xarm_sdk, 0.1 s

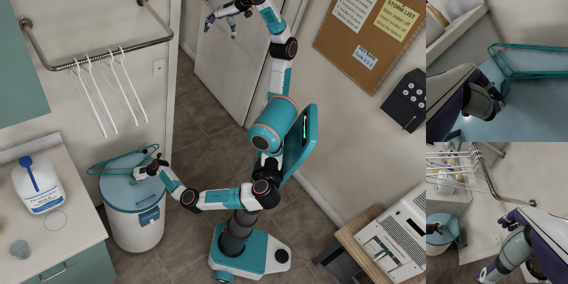R 363 -269 1659, 0 0 -100, 100 0 0, 93, tips 15 -10 122, 21 103 119, 4 105 123, -13 105 119, -28 101 98. L 638 -22 800, 4 -15 -99, -98 -22 -1, 0, tips 15 -40 122, 17 -55 121, 6 -35 82, -8 -30 72, -17 -31 64. Camera 265 890 2439, 1 -61 -79, -97 -20 14
right.set_servo_cartesian([362.6, -269.1, 1659.4, 180.0, -0.1, 89.9])
right.set_gripper_position(850)
right.move_thumb(14.8, -9.7, 122.0)
right.move_index(21.3, 103.4, 119.1)
right.move_middle(3.9, 105.1, 122.9)
right.move_ring(-12.6, 105.4, 119.5)
right.move_little(-28.4, 101.5, 98.4)
left.set_servo_cartesian([638.5, -22.4, 800.1, -179.4, -9.0, -77.4])
left.set_gripper_position(0)
left.move_thumb(15.3, -40.2, 121.7)
left.move_index(16.9, -54.6, 120.7)
left.move_middle(6.4, -35.0, 82.1)
left.move_ring(-8.0, -30.3, 72.4)
left.move_little(-17.3, -31.2, 64.2)

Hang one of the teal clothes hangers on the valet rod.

right.set_servo_cartesian([362.4, -269.8, 1659.4, 180.0, -0.1, 89.9])
left.set_servo_cartesian([640.2, -25.0, 837.1, -179.2, -8.7, -79.4])
left.set_gripper_position(5)
left.move_thumb(15.0, -41.5, 121.1)
left.move_index(16.5, -54.5, 120.1)
left.move_middle(6.5, -34.9, 82.4)
left.move_ring(-8.5, -30.1, 74.2)
left.move_little(-17.2, -32.1, 67.6)
